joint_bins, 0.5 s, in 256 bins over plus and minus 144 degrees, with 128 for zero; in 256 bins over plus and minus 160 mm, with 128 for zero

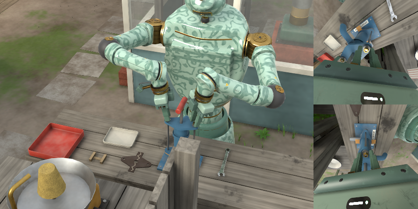R joints 113 23 -90 90 -106 99 112, 532 -37 249, -1 21 -98, -97 -25 -4, 22. L joints 92 24 -61 94 134 -132 -109, 530 76 250, -1 -20 -98, 70 70 -15, 22. Torso joints 222. Base. Camera 1803 386 1316, -75 -28 -60, -33 94 -2

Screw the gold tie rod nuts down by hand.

130 128 125 128 131 125 72 51 137 131 116 128 128 142 177 51 128 128 128 128
